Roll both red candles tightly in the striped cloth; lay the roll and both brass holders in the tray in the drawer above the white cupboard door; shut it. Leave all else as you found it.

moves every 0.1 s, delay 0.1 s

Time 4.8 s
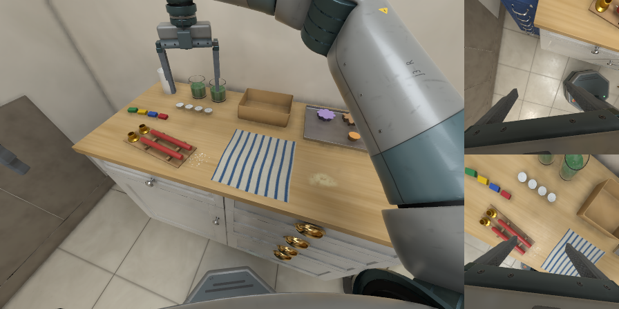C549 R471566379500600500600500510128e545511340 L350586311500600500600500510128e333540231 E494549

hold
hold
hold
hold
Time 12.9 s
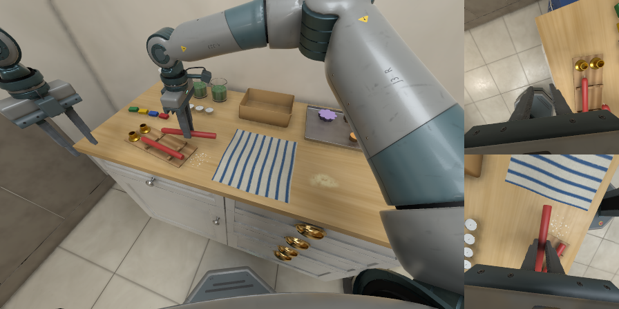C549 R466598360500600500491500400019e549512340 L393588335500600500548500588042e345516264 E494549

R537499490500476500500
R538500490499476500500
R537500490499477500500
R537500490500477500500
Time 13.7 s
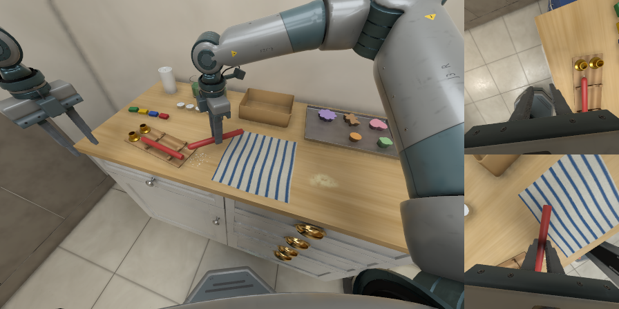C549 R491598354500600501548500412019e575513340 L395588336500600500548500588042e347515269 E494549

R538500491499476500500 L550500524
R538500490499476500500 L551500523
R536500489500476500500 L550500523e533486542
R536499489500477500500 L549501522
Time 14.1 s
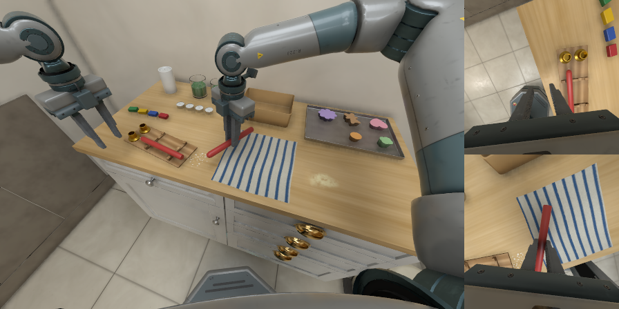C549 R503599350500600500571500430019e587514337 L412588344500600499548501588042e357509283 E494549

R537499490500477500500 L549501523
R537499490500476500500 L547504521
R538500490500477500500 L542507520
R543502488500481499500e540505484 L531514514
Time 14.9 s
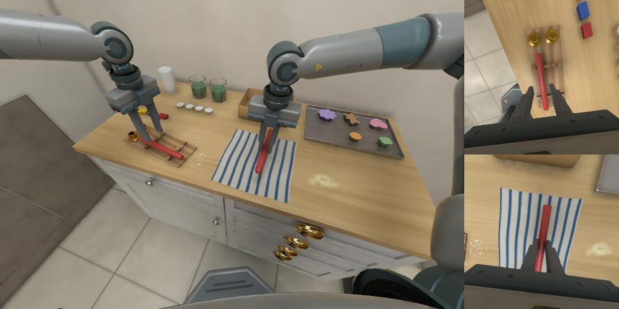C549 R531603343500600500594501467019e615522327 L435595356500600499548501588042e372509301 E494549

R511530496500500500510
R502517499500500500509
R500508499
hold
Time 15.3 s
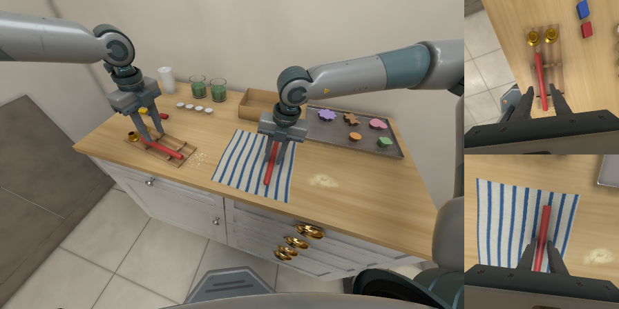C549 R535613342500600500594500467028e617527327 L435595356500600500548500588042e372509301 E494549

hold
hold
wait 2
R499499499
hold
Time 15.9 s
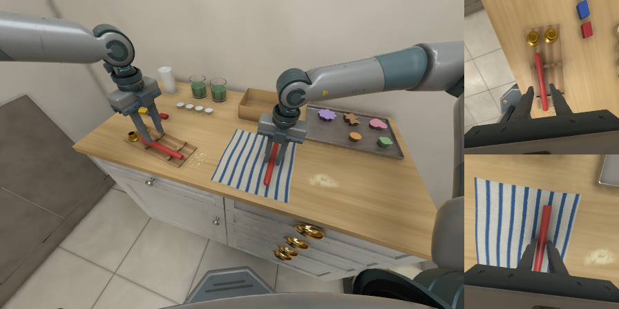C549 R535613342500600500594500467028e617527327 L435595356500600500548500588042e372509301 E494549

hold
hold
R501486499e500491498 L502511499e504503505
R504473500e504484493 L504523499
R517466504 L505531498
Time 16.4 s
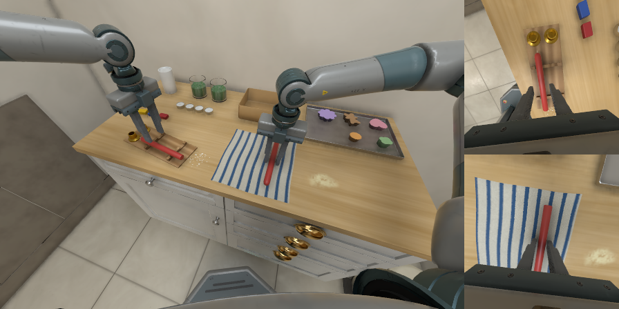C549 R535611342500600500594500467028e617524326 L435597356500600500548500588042e373510302 E494549

R533471508500500500503 L504531498
R547481512 L503527499
R554490513e538507470 L502522499501500500460
R557497514e537509469 L501513499500500500460
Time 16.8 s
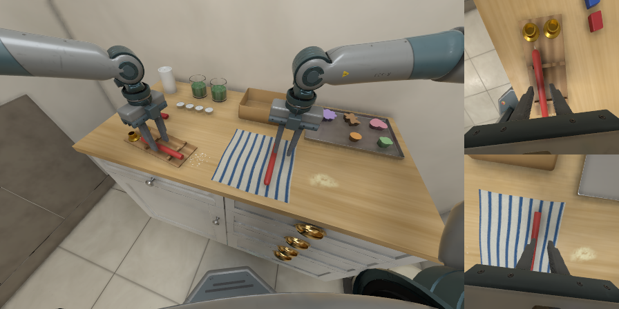C549 R547602345500600500594500467031e629523317 L436608356500600500548500588042e374514305 E494549

R557499514 L500505499500500500460
R557499514
R553499514
R537499510
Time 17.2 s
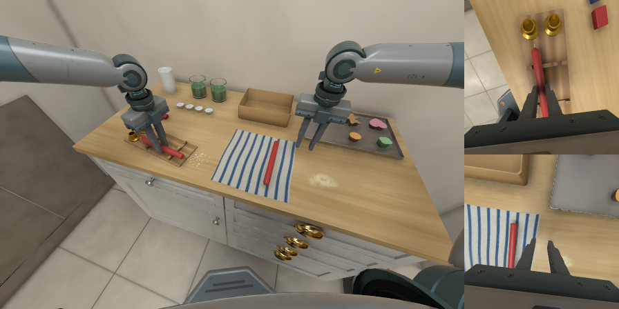C549 R566601350499600500594501467031e641528306 L436610356500600500548500588019e374515305 E494549

R519499505
hold
hold
hold
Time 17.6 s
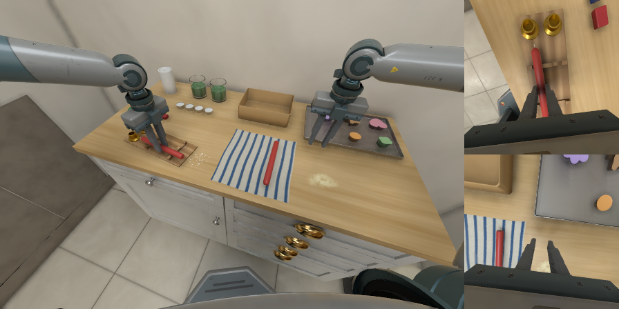C549 R574601353499600500594501467031e643529303 L436610356500600499548501588019e374515305 E494549

hold
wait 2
R498498499
hold
hold
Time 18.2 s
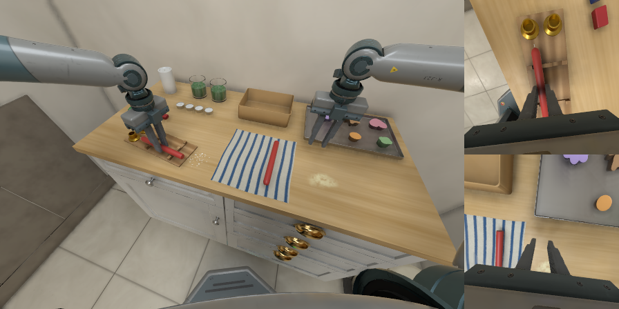C549 R573601353500600500594500467031e643529304 L436610356500600499548501588019e374515305 E494549

hold
L502486499
L506471498501501500500
R500499499 L519463497501505500500e513480501
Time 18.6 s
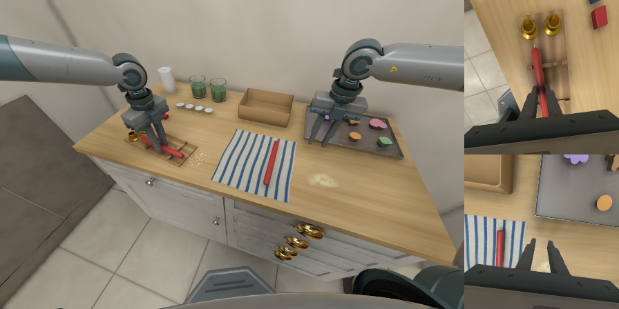C549 R573601352500600500594500467031e643529303 L437606356500600500548500587019e374513304 E494549

L532468494500510500500e521481508
L541480494500515500500
L543491494500519500500
L542497495500522500500
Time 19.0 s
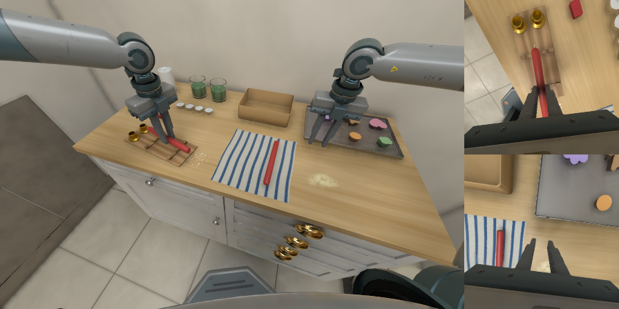C549 R573601352500600500594500467031e643529303 L449598354500600500561500579019e381508308 E494549

L541500494500523500500
L541500494500524499500
L542500493500523499500e531501518
L542499494500523499500
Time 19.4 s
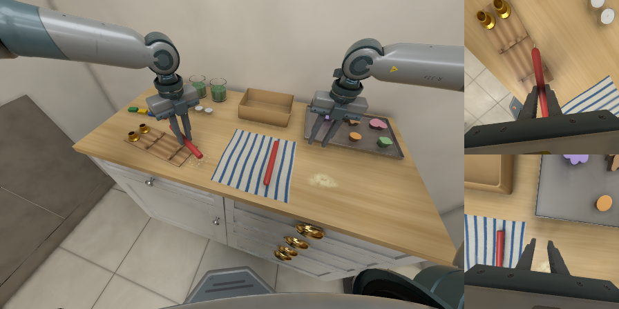C549 R573601352500600500594500467031e643529303 L464598352500600500581500559019e391508314 E494549

L542500494500523500500
L541500494500523500500
L541500493500523500500
L541499493500523499500
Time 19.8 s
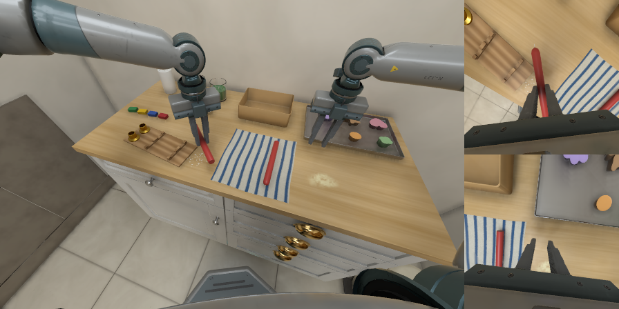C549 R573601352500600500594500467031e643529303 L479598351499600500594501534019e403509320 E494549

L542499494500523499500e535506515
L542500494500523499500e536505514
L541500494500523500500
L541500494501523499500
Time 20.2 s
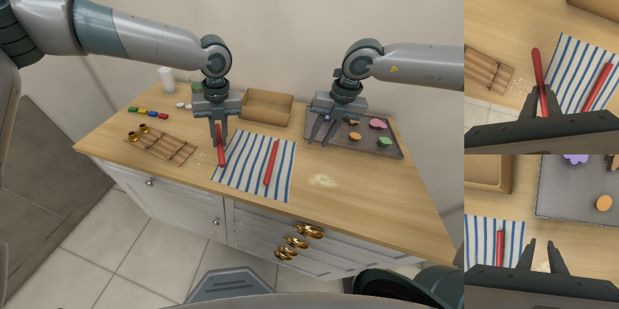C549 R573601352500600500594500467031e643529303 L493599349500600500600500506019e415511325 E494549

L541500493501523499500
L541500493500523499500
L542500493500522500500
R499499499 L546502494500518500500e545508507
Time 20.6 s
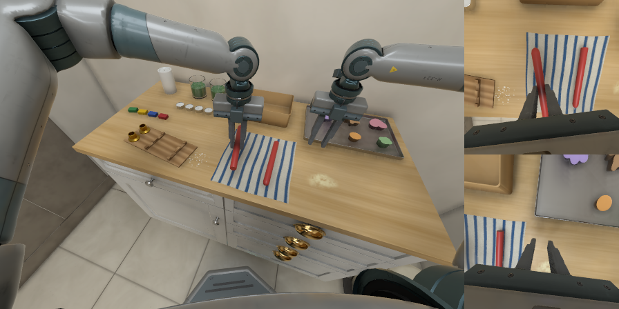C549 R573602352500600500594500467031e643529303 L508599347500600500598500479019e427513328 E494549

L549507493501513500500e549509506
L545520493e546515506
L536532494e537523507
L520535496500501499500e523523506
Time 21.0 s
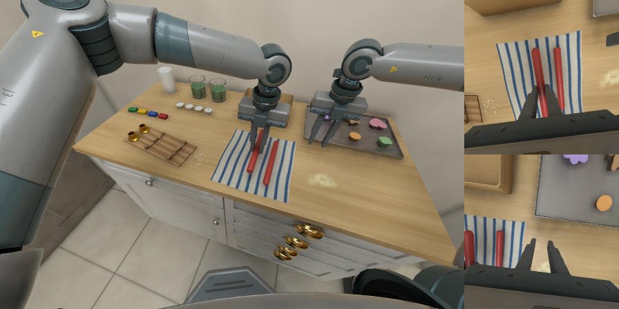C549 R573601352500600500594500467031e642529303 L524605345499600500595501468019e442517330 E494549

L508529498500500499510
L501516499500500499509
hold
L499501499
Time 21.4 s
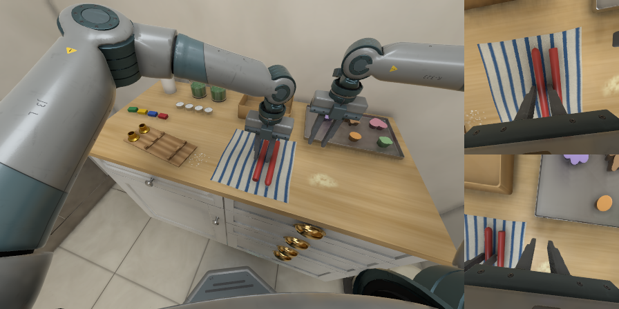C549 R573601352500600500594500467031e642529303 L526613345500600500594500467028e445522331 E494549

hold
hold
L499499499
hold
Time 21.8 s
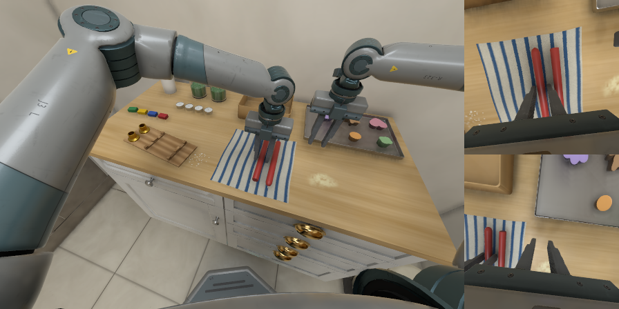C549 R573601352500600500594500467031e642529303 L526613345500600500594500467028e445522331 E494549

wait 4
L498499499
hold
hold
hold
L498485493
L497472485
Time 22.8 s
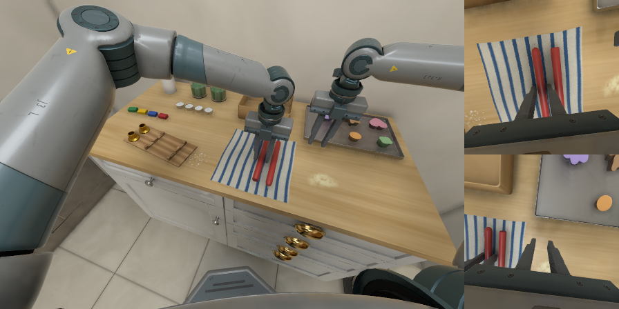C549 R573601352500600500594500467031e642529303 L526613345500600500594500467028e445521331 E494549

L497467471
L499474457500500500503
L504485449e506482494
R497500500 L511495448e515487495
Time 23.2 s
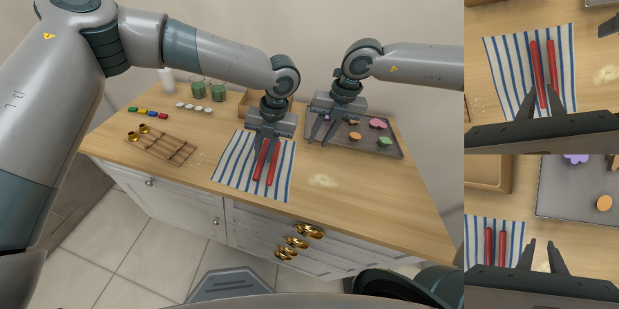C549 R573601352500600500594500467031e642529303 L526603334500600500595500467031e443513329 E494549

R485503503 L524504455e531494496
R470507507 L534510465
R459511510e470493532 L536520476
R457514511e468497533 L530528485
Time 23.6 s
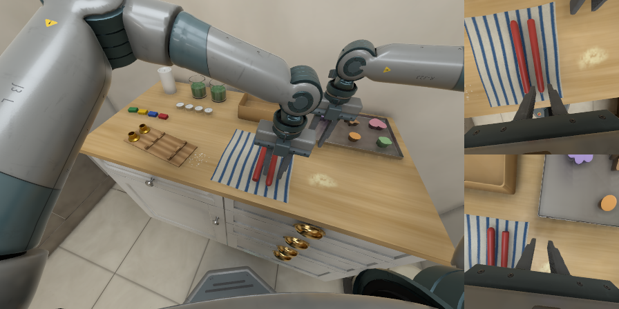C549 R567603354500600500594500467031e636528310 L534605320500600500595500467031e455513328 E494549

R464520509e472501528 L518528492
R473525506e480511522 L508522495
R484525502e488512514 L502512497
R493520500
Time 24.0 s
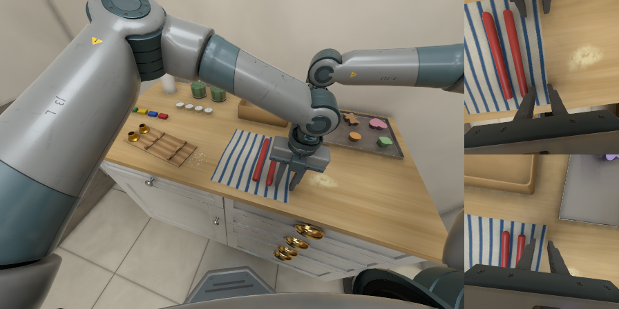C549 R555611357500600500594500467031e629529318 L541614317500600500595500467031e462518328 E494549

R497512499
hold
hold
hold
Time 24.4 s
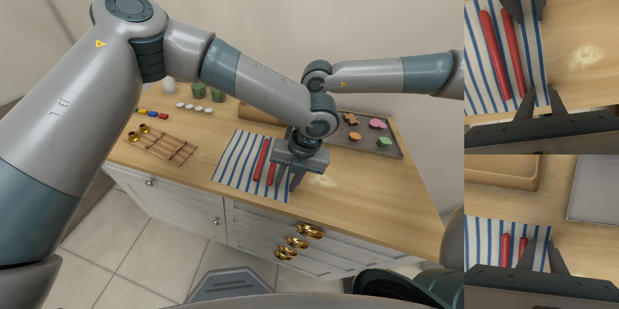C549 R554614358500600500594500467032e628530319 L541614317500600500595500467031e462518328 E494549

R500501499500500500494 L499501499500500500495
R500501499500500500490 L499500499500500500490
R499500499 L498500500
R498500499500500500490 L497500500500500501490
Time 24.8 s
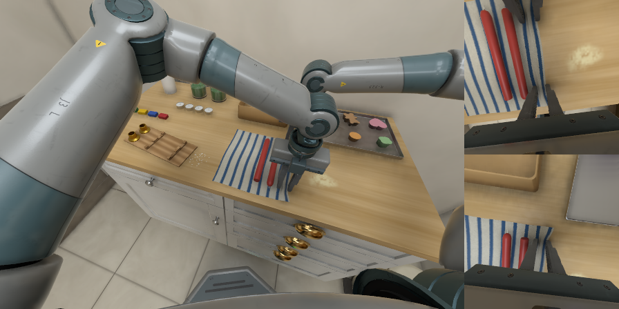C549 R554614358500600500594500467022e628530319 L541614317500600500595500467021e462518328 E494549

R498500499500500500490 L496500500500500501490
R498500499500500500496 L496500500500500500496
R498500500
R497500500 L496500500
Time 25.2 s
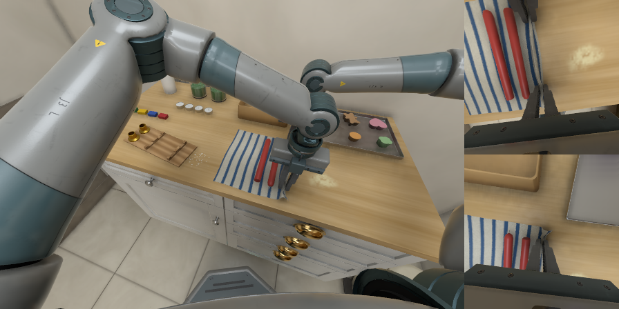C549 R554614358500600500594500467007e627530320 L540614317500600500595500467007e461518328 E494549

hold
R498500499
L497500499
hold
R499500499
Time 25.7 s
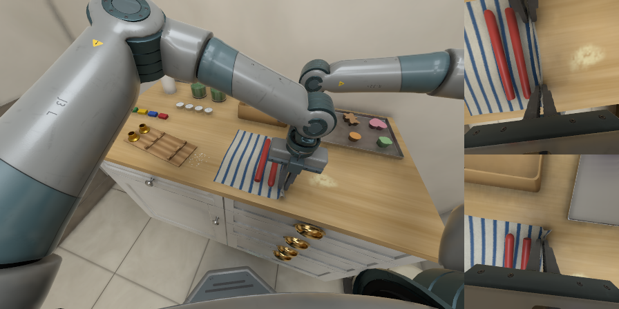C549 R553614358500600500594500467007e627530320 L540614318500600500595500468007e460518328 E494549

hold
hold
R496492500 L495492500
R491484502 L490483502
R484476504 L483476505
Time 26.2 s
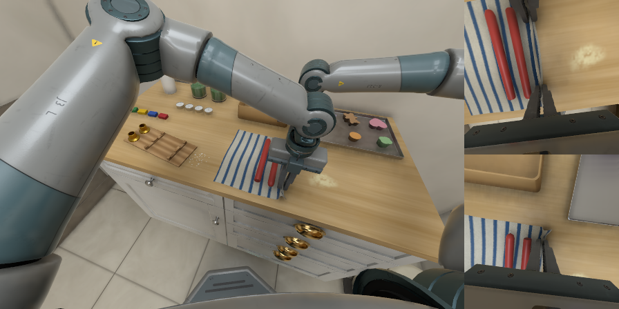C549 R553613358500600500594500467007e626529320 L539613318500600500595500468007e459516328 E494549

R478474506 L477474506
R472477508 L472479508
R469484509e474489516 L468485509
R468494510e472494518 L466494511
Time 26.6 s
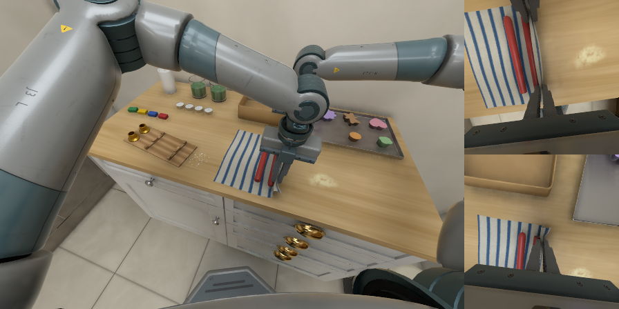C549 R545605361500600500594500467007e619525325 L531605320500600500595500467007e449512328 E494549

R467502510e470498519 L467502511
R471508509 L470508509
R476510507500500500525 L476510506500500501525
R485507504 L484507503
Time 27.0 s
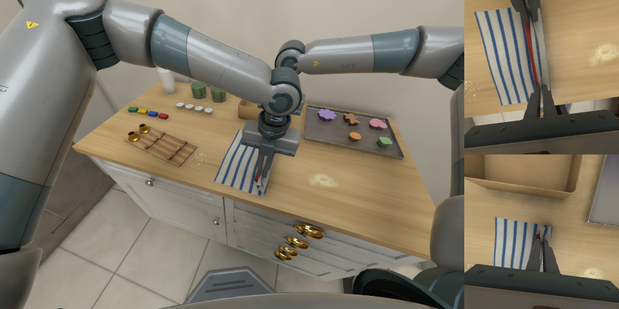C549 R535606364500600500594499467010e610525330 L521606324500600500595500467007e439513329 E494549

R493502501501500501500 L493503501
hold
R498499499 L498500499e498499500
R487500503 L487501503e488500500
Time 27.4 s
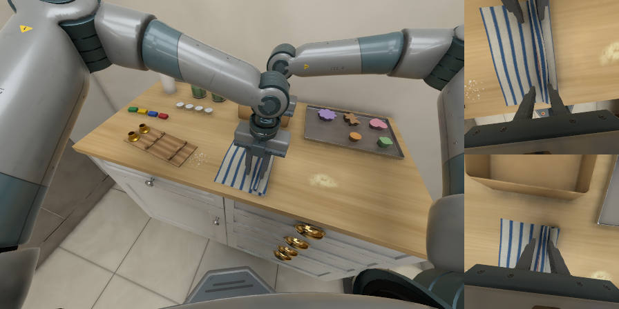C549 R532607365500600500594500467032e609525331 L518607325500600500595500467032e438514329 E494549

R475503507 L475502507e476503500
R467508510 L468508510e469506500
R465513510 L466513510
R466511510 L467512510
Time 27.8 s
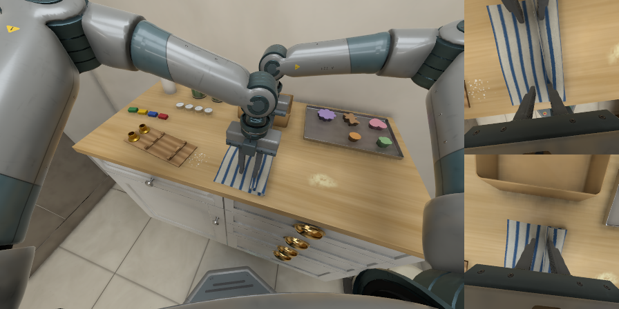C549 R525609368500600500594500467032e600526336 L510609328500600500595500468032e429514329 E494549

R466507510 L467507510
R466502510 L467502510
R468501509 L468500509
R477500507 L476500507
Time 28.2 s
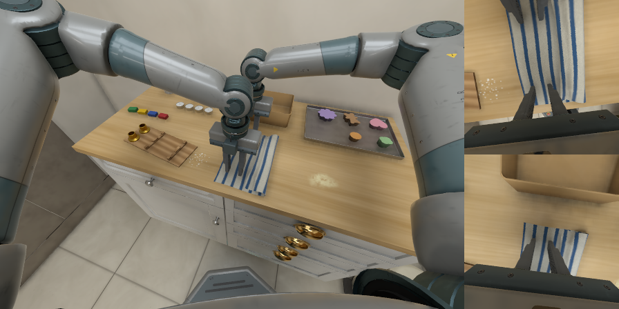C549 R513612372500600500594500467032e589528340 L499612331500600500595500467032e418516327 E494549

R486500504 L485500504
hold
hold
hold
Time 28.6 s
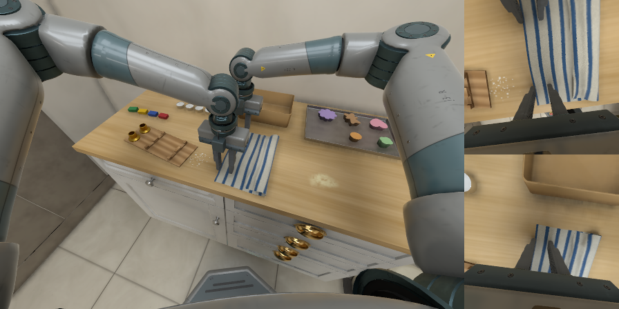C549 R508612373500600500594500467032e586529341 L494612333500600500595500467032e415517327 E494549

hold
hold
R501503498 L503499498
R502506498 L506500497
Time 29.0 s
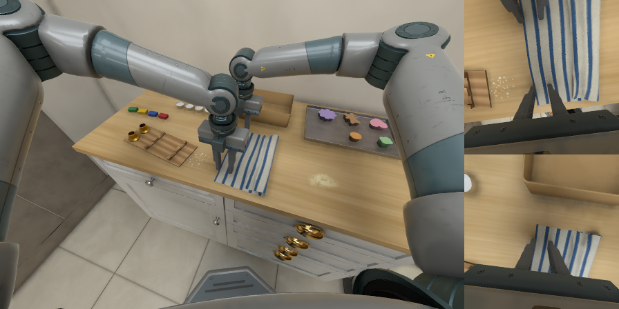C549 R508612373500600500594500467032e586529341 L495612333500600500595500468032e415517327 E494549

R502506498 L507503497
L504506498
L501506499
R500500499
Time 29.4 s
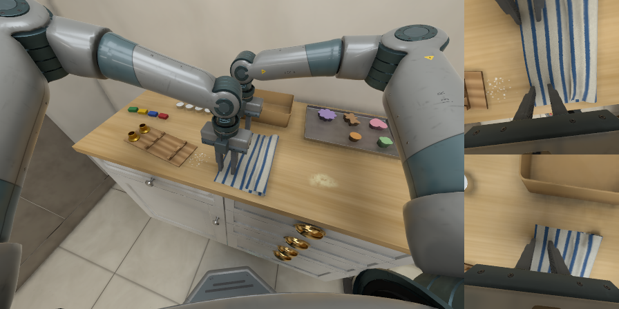C549 R509614373500600500594501467032e586530341 L496614333499600500595501468032e417518328 E494549

hold
R500500499500500500493 L499500499500500500493
hold
hold
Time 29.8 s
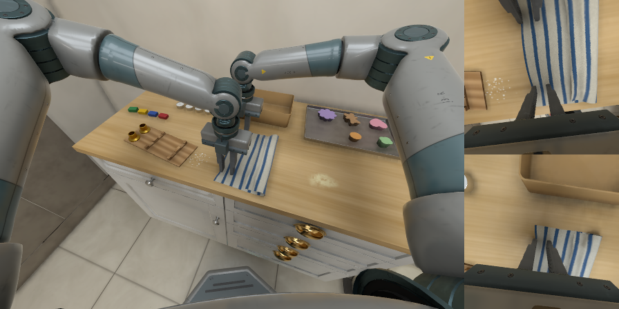C549 R509614373500600500594500467025e586530341 L496614333500600500595500468025e417518328 E494549

hold
R500500499500500500493 L500500499500501500494
Re498497500
R501500499500500500493 L501500498500500500492
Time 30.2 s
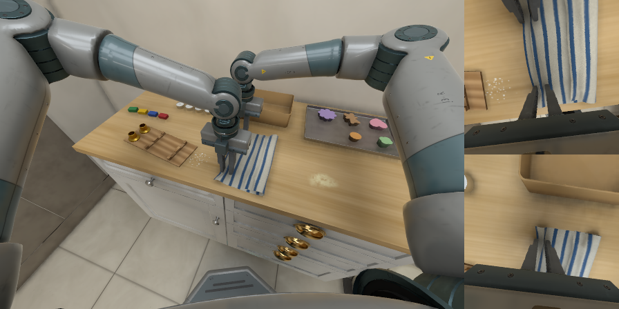C549 R509614373499600500594500467019e586529341 L496614333500600500594500467019e417518328 E494549

R502500498 L501500498
R502500498500500499496 L502500498500500500497
hold
R501501498500500500495 L502500498500500500495
